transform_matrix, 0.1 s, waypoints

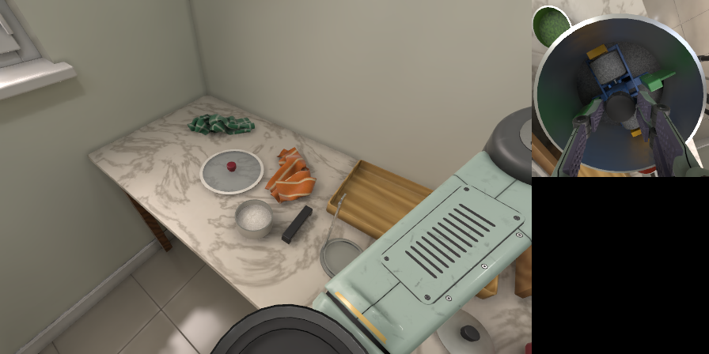R 281 -518 993, -1 0 -100, -63 78 0, 49. Base. Camera 234 19 1350, 67 17 -73, 24 -97 0
matrix: -0.777 -0.629 -0.007 0.281 -0.629 0.777 -0.001 -0.518 0.005 0.004 -1.000 0.993; gripper: 0.049
base: 0.000 0.000 0.000

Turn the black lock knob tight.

matrix: -0.144 -0.990 0.002 0.281 -0.989 0.144 -0.008 -0.518 0.008 -0.003 -1.000 0.993
base: 0.000 0.000 0.001
